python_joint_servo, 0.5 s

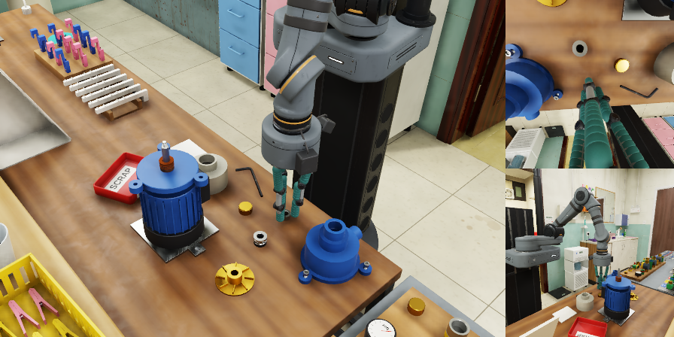R joints -62 49 40 119 -6 23 -27, 452 212 21, 0 0 -100, 56 -83 0, 20. Torso joints 750. Base. Camera 1048 639 732, -58 -50 -64, -66 75 1
arm.servo_j([-1.088, 0.863, 0.707, 2.085, -0.098, 0.400, -0.471])
arm.gripper.move(0.020)
torso.move(0.750)
base.move(0.000, 0.000, 0.000)

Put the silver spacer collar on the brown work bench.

arm.servo_j([-1.091, 0.867, 0.714, 2.088, -0.094, 0.386, -0.468])
arm.gripper.move(0.034)
